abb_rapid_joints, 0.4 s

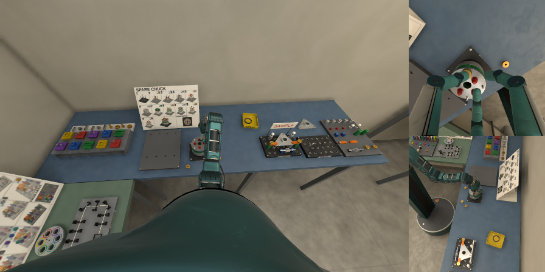R joints -3 28 86 17 -77 155, 586 62 142, 1 0 -100, -87 -50 -1, 36, tips 0 -26 152, 23 13 152, -23 13 152. Torso joints 812. Base. Head 8 54. Camera 103 11 837, 57 8 -81, 14 -99 0
MoveAbsJ [-3.4,27.5,86.1,17.1,-76.7,155.1], vmax, fine, tool0;
g_MoveTo 35.7;
Set_thumb [0.0,-26.0,152.4];
Set_index [22.7,13.1,152.4];
Set_middle [-22.8,13.2,152.4];
Set_torso [811.8];
Set_base [0.0,0.0,0.0];
Set_head [8.0,54.5];

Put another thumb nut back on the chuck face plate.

MoveAbsJ [7.4,20.9,95.8,26.8,-86.4,141.1], vmax, fine, tool0;
Set_thumb [0.0,-25.3,152.4];
Set_index [22.9,13.4,152.4];
Set_middle [-23.1,12.9,152.3];
Set_head [7.9,54.5];
